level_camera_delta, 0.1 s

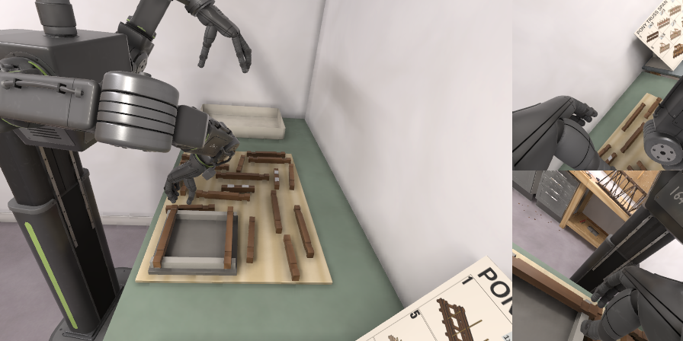R -162 460 586, -1 100 -2, -99 -1 11, 27, tips 13 20 105, 17 59 105, 3 59 105, -10 60 103, -23 61 92. L -64 128 650, 0 100 0, -99 0 13, 81, tips 13 10 103, 18 -89 104, 3 -90 105, -11 -90 102, -24 -88 86. Base. Camera 556, 4 52 85, 100 -8 0

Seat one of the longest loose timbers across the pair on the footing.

R540491561501539500501t500500500i500500500m500500500r500500500l500501500 L500500500500500500500 B500500500
